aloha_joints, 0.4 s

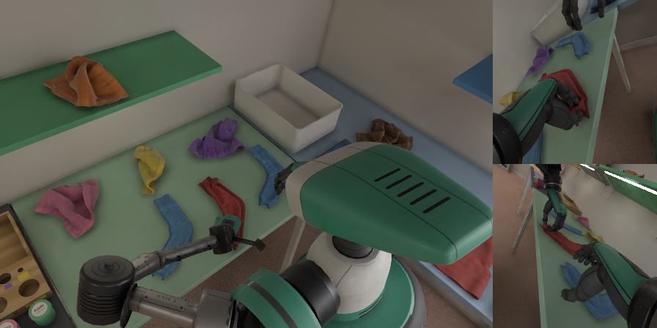R joints -25 56 25 128 99 -55 -50, 381 -243 74, 16 28 -95, 50 80 32, 71, tips 15 4 124, 21 89 125, 4 89 125, -13 90 122, -27 91 108. L joints 104 41 -124 129 30 -38 68, 383 1 16, 4 -6 -100, -63 77 -8, 15, tips 15 -33 123, 21 -63 125, 4 -65 125, -12 -60 122, -28 -62 109. Torso joints 214. Base. Camera -58 438 1015, 48 -50 -72, -65 -76 9
[1.824, 0.718, -2.165, 2.244, 0.522, -0.656, 1.190, 0.16, 0.015, -0.033, 0.123, 0.021, -0.063, 0.125, 0.004, -0.065, 0.125, -0.012, -0.060, 0.122, -0.028, -0.062, 0.109, -0.437, 0.969, 0.431, 2.231, 1.731, -0.965, -0.872, 0.74, 0.015, 0.004, 0.124, 0.021, 0.089, 0.125, 0.004, 0.089, 0.125, -0.013, 0.090, 0.122, -0.027, 0.091, 0.108, 0.214, 0.000, 0.000, 0.000]

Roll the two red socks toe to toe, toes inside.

[1.803, 0.736, -2.161, 2.291, 0.492, -0.707, 1.212, 0.17, 0.016, -0.033, 0.124, 0.021, -0.063, 0.125, 0.004, -0.065, 0.125, -0.012, -0.060, 0.122, -0.028, -0.062, 0.109, -0.437, 0.970, 0.431, 2.231, 1.730, -0.965, -0.871, 0.73, 0.015, 0.003, 0.124, 0.021, 0.089, 0.125, 0.004, 0.090, 0.125, -0.013, 0.090, 0.122, -0.027, 0.092, 0.109, 0.213, 0.000, 0.000, 0.000]
